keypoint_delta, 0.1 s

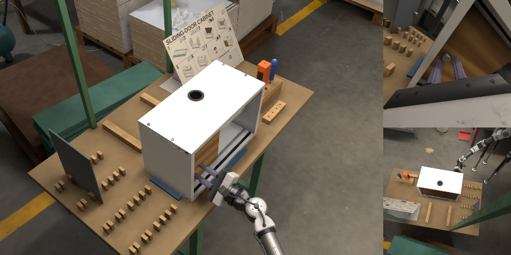R 32 976 732, -75 1 66, 42 -76 50, 27. Base. Camera 1114, 0 72 69, 100 -1 0

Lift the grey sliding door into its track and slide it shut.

R528480478499500500499500500 B500500500
